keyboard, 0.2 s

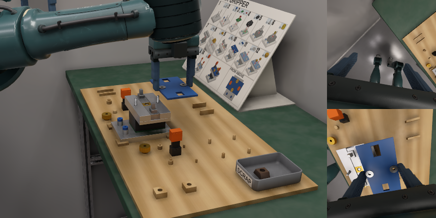R 28 355 972, 0 100 0, 94 0 34, 76. L -365 229 1263, 0 100 0, 82 0 -57, 110. Base. Camera 484, 1 40 92, 100 -1 0

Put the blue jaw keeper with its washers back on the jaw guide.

R> a5 s2 x8
